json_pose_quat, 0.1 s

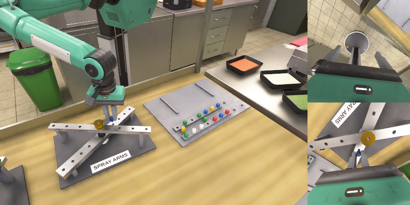R 445 -598 91, 0 1 -100, -85 -53 -1, 14. L 370 26 353, 1 0 -100, 0 -100 0, 110. Base. Camera 823 -899 549, -42 64 -65, 83 56 1
{"right": {"position": [0.445, -0.598, 0.091], "rotation": [0.004, -0.875, 0.483, 0.000], "gripper": 0.014}, "left": {"position": [0.370, 0.026, 0.353], "rotation": [0.002, 1.000, 0.000, 0.003], "gripper": 0.110}, "base": [0.000, 0.000, 0.000]}

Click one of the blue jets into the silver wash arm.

{"right": {"position": [0.443, -0.597, 0.079], "rotation": [0.004, -0.875, 0.483, -0.001], "gripper": 0.000}, "left": {"rotation": [0.002, 1.000, 0.000, 0.004]}}
